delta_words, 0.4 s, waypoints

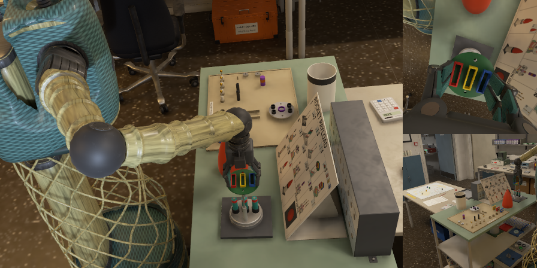R -23 1144 1046, 0 100 0, 100 0 -5, 74. Base. Camera 1349, -9 67 74, 99 13 0

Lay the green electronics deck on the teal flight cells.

R left 2 down 4 cw 1 close 10 B500500500
